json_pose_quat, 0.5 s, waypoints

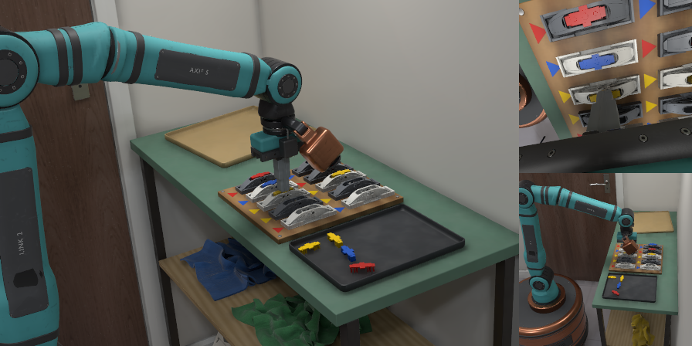R 624 85 51, 0 0 -100, 100 6 0, 0. Camera -30 -1305 761, 36 84 -40, 90 -43 -9
{"arm": {"position": [0.624, 0.085, 0.051], "rotation": [0.002, -0.684, -0.730, 0.000], "gripper": 0.000}}

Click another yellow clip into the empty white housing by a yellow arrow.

{"arm": {"position": [0.623, 0.084, 0.054], "gripper": 0.052}}
